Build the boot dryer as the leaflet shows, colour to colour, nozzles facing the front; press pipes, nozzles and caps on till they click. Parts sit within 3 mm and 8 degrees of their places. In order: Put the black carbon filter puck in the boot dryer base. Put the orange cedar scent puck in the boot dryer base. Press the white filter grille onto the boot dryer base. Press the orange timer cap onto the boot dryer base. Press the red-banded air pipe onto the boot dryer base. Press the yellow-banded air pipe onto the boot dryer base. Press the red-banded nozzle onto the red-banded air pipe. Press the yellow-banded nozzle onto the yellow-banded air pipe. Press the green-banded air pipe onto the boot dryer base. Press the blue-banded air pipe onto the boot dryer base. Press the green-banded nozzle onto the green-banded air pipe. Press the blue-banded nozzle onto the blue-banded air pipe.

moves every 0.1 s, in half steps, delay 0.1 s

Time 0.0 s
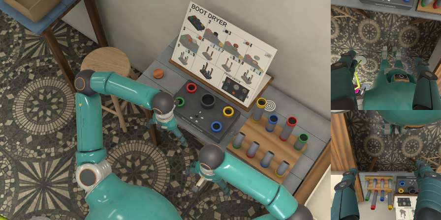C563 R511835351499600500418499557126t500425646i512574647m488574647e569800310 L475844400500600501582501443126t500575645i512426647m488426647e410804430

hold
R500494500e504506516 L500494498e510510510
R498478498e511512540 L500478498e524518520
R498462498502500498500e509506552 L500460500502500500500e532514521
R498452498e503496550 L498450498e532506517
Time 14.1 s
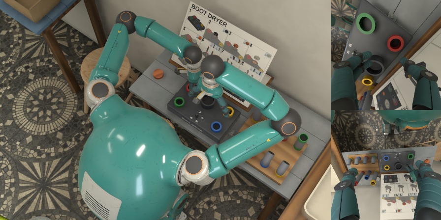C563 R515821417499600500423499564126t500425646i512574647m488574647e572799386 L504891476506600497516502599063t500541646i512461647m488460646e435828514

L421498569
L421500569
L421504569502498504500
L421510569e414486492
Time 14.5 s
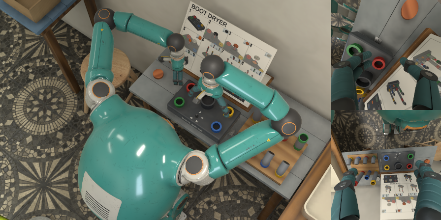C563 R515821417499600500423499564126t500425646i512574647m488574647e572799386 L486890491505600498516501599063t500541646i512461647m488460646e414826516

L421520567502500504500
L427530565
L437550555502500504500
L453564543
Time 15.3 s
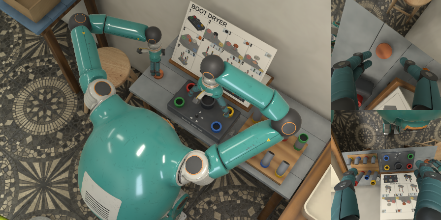C563 R515821417499600500423499564126t500425646i512574647m488574647e572799386 L462907511500600500515500599063t500541646i512461647m488460646e390829513

L500512500
L500506500
hold
hold
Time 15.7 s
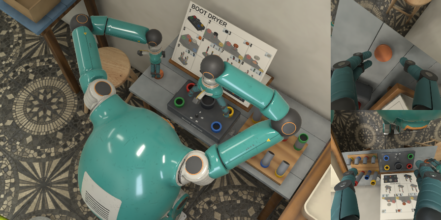C563 R515821417499600500423499564126t500425646i512574647m488574647e572799386 L462910512500600500515500599063t500541646i512461647m488460646e391830514

L500512496498500500500
L498524492
L498532492
L498532494
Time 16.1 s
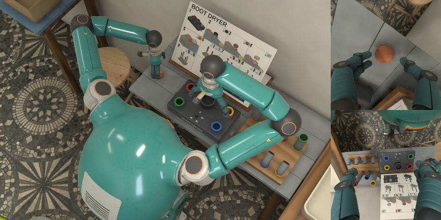C563 R515821417499600500423499564126t500425646i512574647m488574647e572799386 L462912511500600500515500599063t500541646i512461647m488460646e391832514

L500526498t500493499i500505500m500505500
L500518500t500498500i500502500m500502500
L500508500t500491499i500507500m500507500
Lt500502500i500499500m500499500
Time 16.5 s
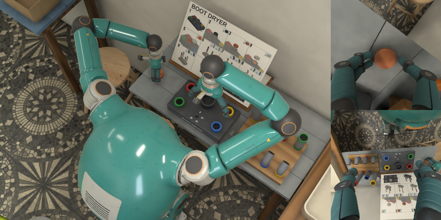C563 R515821417499600500423499564126t500425646i512574647m488574647e572799386 L462918510500600500515500599057t500537645i512463647m488463646e392834514

L500500500m500499500
hold
Lt500495500i500505500m500504500
Lt500492500i500508500
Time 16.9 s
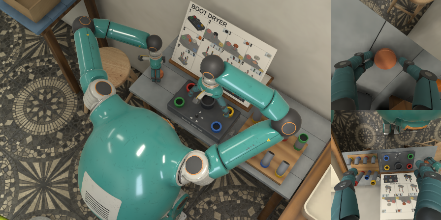C563 R515821417499600500423499564126t500425646i512574647m488574647e572799386 L462918510500600500515500599058t500538645i512463647m488463646e392835514

Lt500495500i500505500m500505500
L500502500t500495500i500505500m500505500
Lt500496500i500504500m500505500
Lt500500501i500501500m500505500
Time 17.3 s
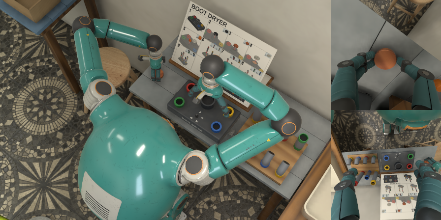C563 R515821417499600500423499564126t500425646i512574647m488574647e572799386 L462918510500600500515500599046t500532645i512469647m488468646e392835514

Lt500486496i500511497m500510498
L500500500t500472489i500522493m500520494
Lt500464483i500527490m500526491
Lt500468486i500525492m500524492
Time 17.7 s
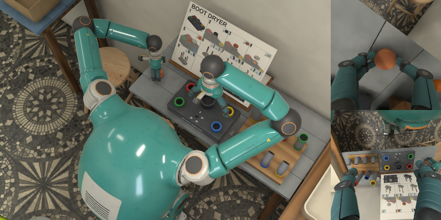C563 R515821417499600500423499564126t500425646i512574647m488574647e572799386 L462918510500600500515500599041t500529645i512471646m488471646e392835514

Lt500469487i500526492m500525492
Lt500471488i500525492m500524492
Lt500471489i500525493m500524493
L500496500t500472489i500524493m500523493
L500480498
L504460492t500473490e498476498
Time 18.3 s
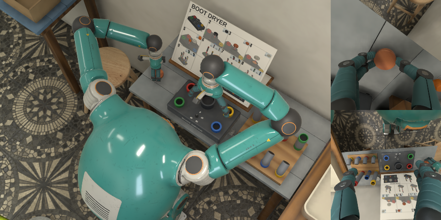C563 R515821417499600500423499564126t500425646i512574647m488574647e572799386 L462918510500600500515500599040t500528644i512471646m488471646e392835514

L513444470i500523493m500522493e508472500
L523436448498498500500e522476502
L537440431
L547448423
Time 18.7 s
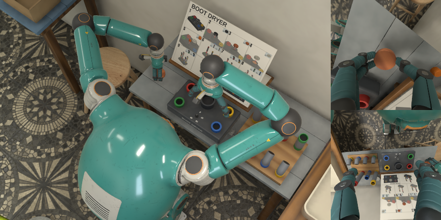C563 R515821417499600500423499564126t500425646i512574647m488574647e572799386 L466905502500600499515501599040t500528645i512471646m488471646e393830514

L555460419498500502500
L561464421
L569468427e598494504
L573470431e606492496
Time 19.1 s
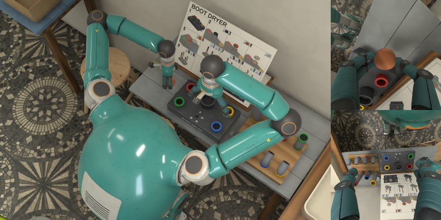C563 R515821417499600500423499564126t500425646i512574647m488574647e572799386 L478897485500600499515501599040t500528645i512471646m488471646e408829517

L579472435498500500500e606494490
L583474441e604494482
L587478446
L591480452
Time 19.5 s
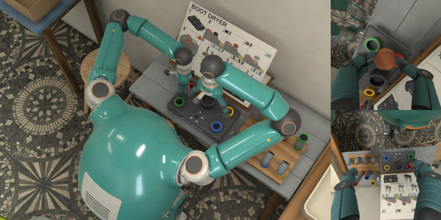C563 R515821417499600500423499564126t500425646i512574647m488574647e572799386 L495891472500600498514502599040t500528645i512471646m488471646e431827515

L593484460498500500500
L587488468
L568500481
L544508491
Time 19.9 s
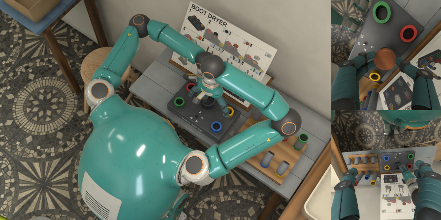C563 R515821417499600500423499564126t500425646i512574647m488574647e572799386 L515888464499600497514503599040t500528645i512471646m488471646e451827507

L520514498
L506514500
L500512500
L500506500
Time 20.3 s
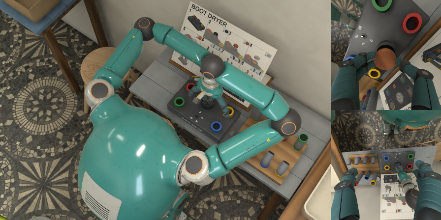C563 R515821417499600500423499564126t500425646i512574647m488574647e572799386 L519891463499600497514503599040t500528645i512471646m488471646e456829505

hold
L500500500
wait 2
L500514500500500498500
L498524502
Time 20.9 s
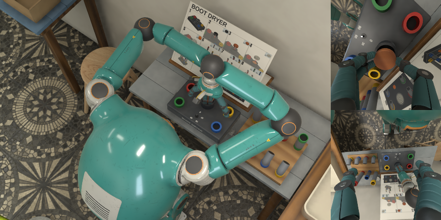C563 R515821417499600500423499564126t500425646i512574647m488574647e572799386 L519891463500600497514503599040t500528645i512471646m488471646e456829505

L498528502
L498522500t500480494i500517496m500517496
Lt500493499i500506499m500506499
Lt500501500i500499500m500499500
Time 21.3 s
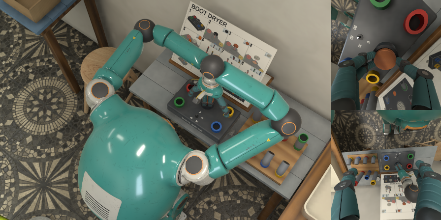C563 R515821417499600500423499564126t500425646i512574647m488574647e572799386 L518897464500600497514503599041t500529645i512471646m488471646e456832505

Lt500502500i500498500m500498500
Lt500502499i500497500m500497500
Lt500503500i500496500m500496500
Lt500505500i500495500m500495500
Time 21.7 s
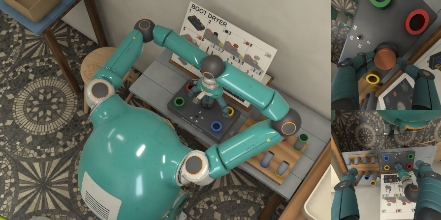C563 R515821417499600500423499564126t500425646i512574647m488574647e572799386 L518897463500600497514503599047t500532645i512468647m488468647e456832505

hold
Lt500503500
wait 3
Lt500501501
hold
R502502502t500503500i500497500m500497500 L500498500
R514508510500492500500t500512500i500489500m500489500e506508494 L498486502
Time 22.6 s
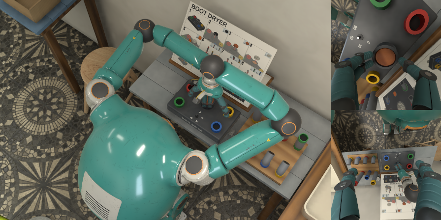C563 R515821417499600500423499564126t500425646i512574647m488574647e572799386 L518897463500600497514503599057t500537646i512464646m488464647e456832505

R532516519500484500500i500489500m500489500e514514482 L490470508
R555528533500474500500t500510499i500490499m500490499e520524476 L468464525
R573538545500466500500t500507499i500490499m500490499e522530472 L447466541
R581544551500460500500t500506500i500489500m500489500e521532470 L427476555
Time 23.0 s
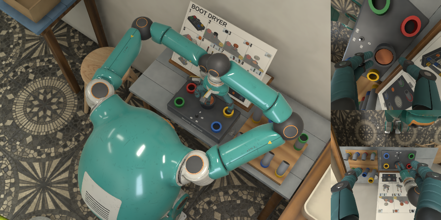C563 R521824421499600500416499555107t500438646i512561647m488561647e575802383 L515891466501600497515503599057t500538646i512464646m488464647e452829507

R585544553500458498500t500506500i500488500m500488500e516522472 L419482561
R585542553500456498500t500506500i500488500m500488500e510508472 L415486564502500500500
R585544553500458500500t500507500i500495500m500495500e506500474 L415492562
R585544553502458500500t500508500i500496500m500496500e502496482 L415494564
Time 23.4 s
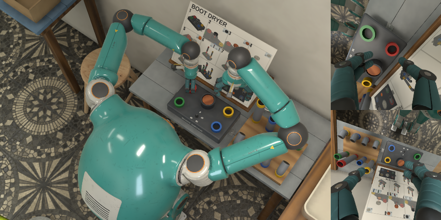C563 R539834432499600499404499528085t500445645i512547647m488547647e578807377 L498887478501600498514502599057t500538646i512464646m488464647e432826514

R585544553502456498500t500509500e502502494 L415494564
R585544553502456498500t500505501i500492500m500492500e504516510 L415496564
R585544553502458498500t500499500i500499500m500499500e504524522 L417496563502500502500
R585546555502458498500t500501500i500498500m500498500 L417498563
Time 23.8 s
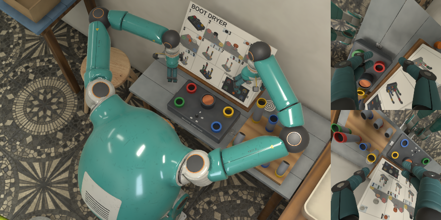C563 R558844443499600499400499496071t500454646i512542647m488542647e579809376 L480886492501600498515502599057t500538646i512464646m488464647e409824516

R583548555502458498500i500502500m500502500 L419498561502500500500
R581546553502458498500i500502500m500502500 L429496553
R577546549502460498500 L441498545
R561542541502466500500t500501500 L459498533
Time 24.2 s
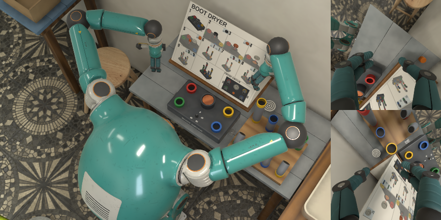C563 R576854454500600500406500466070t500455646i512542647m488542647e580816383 L463885504501600499515501599057t500538646i512464646m488464647e388822511

R543536529500474500500 L472500520
R522524518500486498500 L486500510
R508518508502494498500
R502510504
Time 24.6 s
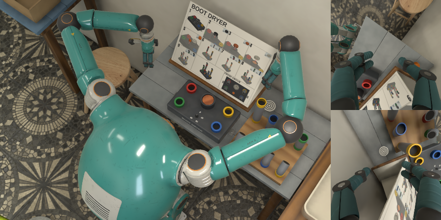C563 R586862461500600499414499449070t500456646i512543647m488543647e579820389 L456885509501600499515501599057t500538646i512464646m488464647e381821509

R500506500
R498502500500500500500 L500500500
hold
R500500500
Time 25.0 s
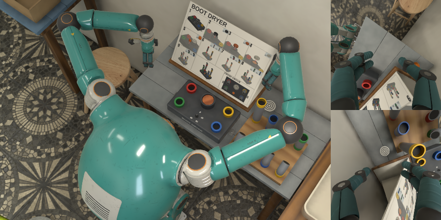C563 R586864461500600500414500448070t500456646i512543647m488543647e579821388 L456885509501600499515501599057t500538646i512464646m488464647e381821509

hold
R500502500
R504518502e500498500
R508540504e502508498
R510566504
R508590502
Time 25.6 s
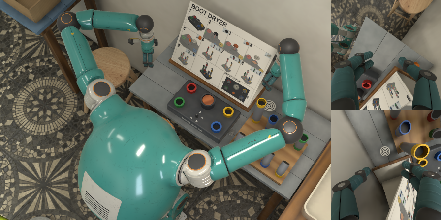C563 R587867461500600500414500448070t500456646i512543647m488543647e579821388 L456885509501600499515501599057t500538646i512464646m488464647e381820509

R504600502
R502604500
R500604500
R500598500
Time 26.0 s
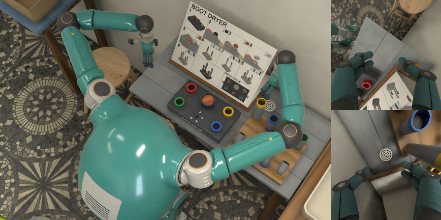C563 R588891462500600500414500448070t500456646i512543647m488543647e581834388 L456885509501600499515501599057t500538646i512464646m488464647e381820509

R500580500e500532502
R500558500500498500500
R500534500
R500522500
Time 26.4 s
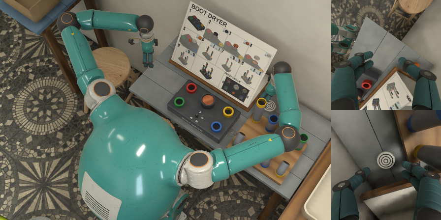C563 R588906462500600500415500448070t500456646i512543647m488543647e581839388 L456885509500600499515501599057t500538646i512464646m488464647e381821509

R500512500
R500508500
hold
hold
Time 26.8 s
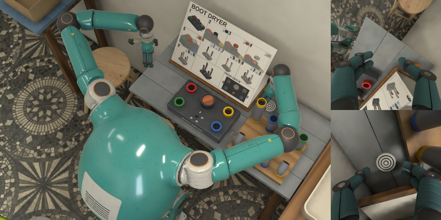C563 R588909462500600500415500448070t500456646i512543647m488543647e581841388 L456885509501600499515501599057t500538646i512464646m488464647e381821509

hold
R500512498
R502526498
R502538498500502502500
R500540498t500503500i500498500m500498500
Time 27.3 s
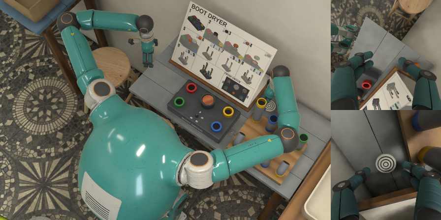C563 R589912461500600500415500448070t500456646i512543647m488543647e581842388 L456885509501600499515501599057t500538646i512464646m488464647e381821509

R500532500502500500500t500508499i500494500m500494500
R500522500t500502500i500498500m500498500
R500512500
hold
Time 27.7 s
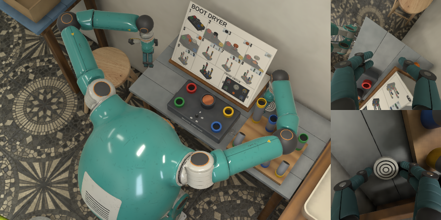C563 R589919461500600501414500448062t500461645i512539647m488539647e580846388 L456885509501600499515501599057t500538646i512464646m488464647e381821509

hold
hold
Rt500508500i500491500m500491500
R502498500t500512500i500488500m500488500
Rt500501500i500499500m500499500
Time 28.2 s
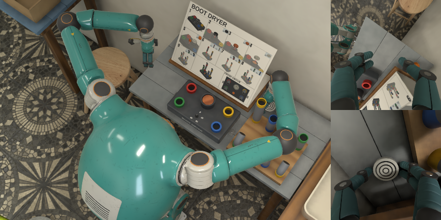C563 R589919461500600501414500448057t500463646i512536647m488536647e580846388 L456885509501600499515501599057t500538646i512464646m488464647e381821509

Rt500511497i500492498m500492498
Rt500527491i500480495m500481495
Rt500539484i500469491m500470491
Ri500469491m500471491
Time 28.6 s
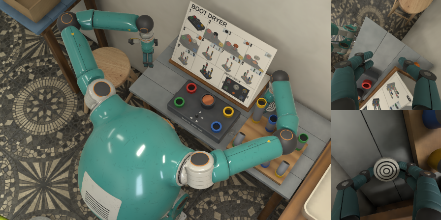C563 R589919461500600501414500448048t500468645i512533646m488532646e580846388 L456885509501600499515501599057t500538646i512464646m488464647e381821509

Rt500537484i500467490m500469490
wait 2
R500480500
R500456500500502500500
R500426500500506500500e504458496
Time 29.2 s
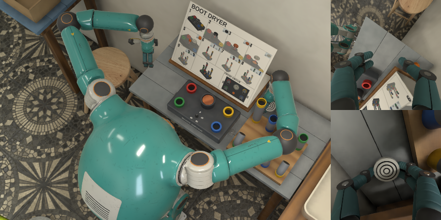C563 R589918461500600500414500448047t500468644i512533646m488531646e580846388 L456885509500600499515501599057t500538646i512464646m488464647e381821509

R500408498498508500500
R500396500498508500500
R498396498498508500500
R494392498500508502500
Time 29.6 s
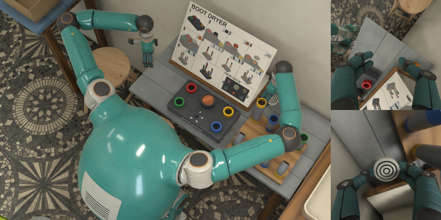C563 R589899461500600500412500453047t500468644i512533646m488531646e581836387 L456885509501600499515501599057t500538646i512464646m488464647e381820509

R492392496500508502500
R486394494498508500500e494446500
R478398492498508500500
R462406487500508500500
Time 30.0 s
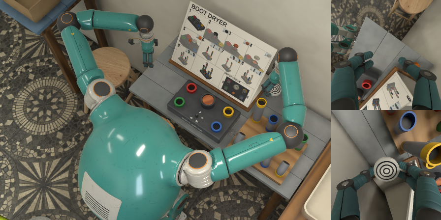C563 R587876460499600500409499458047t500468644i512533646m488531646e581826387 L456885509500600499515501599057t500538646i512464646m488464647e381820509

R444420479500508500500
R424448473498508502500
R409478472498508502500e502482482
R402504474500508502500e504490486 Le502496500
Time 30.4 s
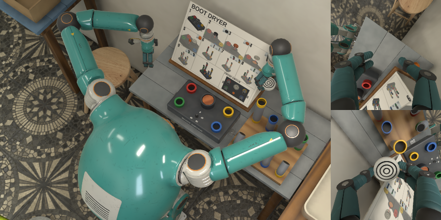C563 R575859456499600500407499463047t500468644i512533646m488531646e580818384 L456885509501600499515501599057t500538646i512464646m488464647e381820509

R400522478500508502500e502500494
R400532482500508502500
R402544486498508502500
R402546494498508502500
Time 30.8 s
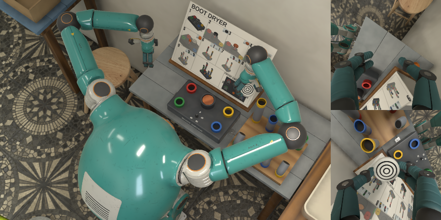C563 R554863451499600500405499469047t500468644i512533646m488531646e580818383 L456885509501600499515501599057t500538646i512464646m488464647e381820509

R404550502498508502500
R408554510500508502500
R414556520500508502500e479516558
R425558535500508502500
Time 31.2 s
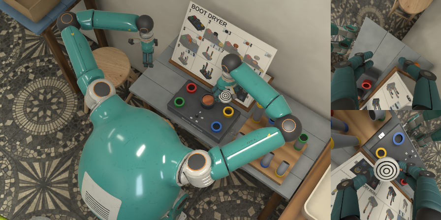C563 R533873451498600499403498475047t500468644i512533646m488531646e578822392 L456885509501600499515501599057t500538646i512464646m488464647e381820508

R437554547500508502500
R461550543
R485540530500504500500
R496530514
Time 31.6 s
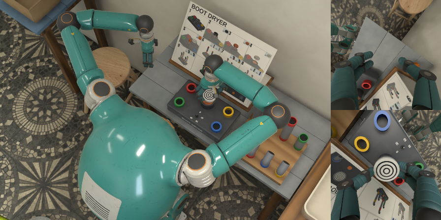C563 R520885460498600499402497480047t500468644i512533646m488531646e572827405 L456885509500600499515501599057t500538646i512464646m488464647e381820509

R500520504
R502510502502500502500
R502506500
hold
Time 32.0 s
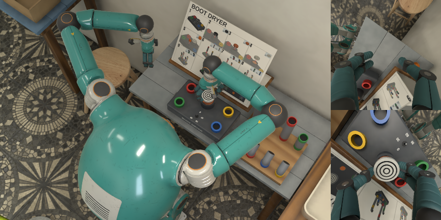C563 R519890462497600499402497481047t500468644i512533646m488531646e571830407 L456885509501600499515501599057t500538646i512464646m488464647e381820508

hold
hold
R498512504498500498500
R500522506496500498500
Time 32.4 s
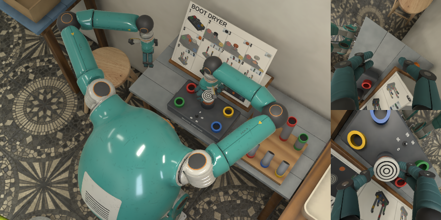C563 R519890462497600499402497481047t500468644i512533646m488531646e571830406 L456885509501600499515501599057t500538646i512464646m488464647e381820508

R500528506496500498500
R500528504
R500526500
R500520500t500529490i500475493m500476494
